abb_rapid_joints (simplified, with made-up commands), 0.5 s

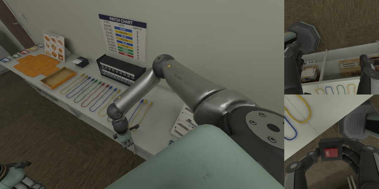R joints 81 17 -120 108 -61 -18 -1, 374 -62 114, 0 0 -100, -100 1 0, 43, tips 0 -32 145, 23 29 147, 0 29 147, -23 29 147. L joints 100 71 -124 117 -66 -7 -32, 401 384 210, -1 -1 -100, 96 26 -1, 126, tips 0 76 145, 23 -74 147, 0 -74 147, -23 -74 147. Torso joints 916. Base. Head -30 50. Camera 122 -35 839, 56 -32 -77, -50 -87 0
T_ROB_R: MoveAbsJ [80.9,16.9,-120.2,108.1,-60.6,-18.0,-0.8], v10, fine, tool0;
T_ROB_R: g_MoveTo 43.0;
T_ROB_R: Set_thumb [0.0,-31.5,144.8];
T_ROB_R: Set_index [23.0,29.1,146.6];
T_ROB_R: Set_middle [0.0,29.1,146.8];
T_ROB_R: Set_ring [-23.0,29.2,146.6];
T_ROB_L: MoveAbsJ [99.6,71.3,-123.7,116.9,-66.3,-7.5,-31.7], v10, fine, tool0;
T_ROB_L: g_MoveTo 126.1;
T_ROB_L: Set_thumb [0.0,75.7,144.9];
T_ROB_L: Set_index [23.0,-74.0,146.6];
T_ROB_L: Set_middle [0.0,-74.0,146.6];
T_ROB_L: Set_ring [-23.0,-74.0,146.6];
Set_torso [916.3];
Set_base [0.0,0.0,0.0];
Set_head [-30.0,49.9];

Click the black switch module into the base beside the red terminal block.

T_ROB_R: MoveAbsJ [81.0,17.0,-120.3,108.2,-60.5,-18.0,-0.9], v150, fine, tool0;
T_ROB_R: g_MoveTo 28.2;
T_ROB_R: Set_thumb [0.0,-5.0,135.6];
T_ROB_R: Set_index [23.0,13.4,142.7];
T_ROB_R: Set_middle [0.0,13.9,142.9];
T_ROB_R: Set_ring [-23.0,13.5,142.7];
T_ROB_L: MoveAbsJ [99.7,71.2,-123.7,116.9,-66.3,-7.5,-31.5], v200, fine, tool0;
T_ROB_L: Set_index [23.0,-74.1,146.5];
T_ROB_L: Set_middle [0.0,-74.1,146.5];
T_ROB_L: Set_ring [-23.0,-74.1,146.5];
Set_base [-0.1,-2.2,-9.2];
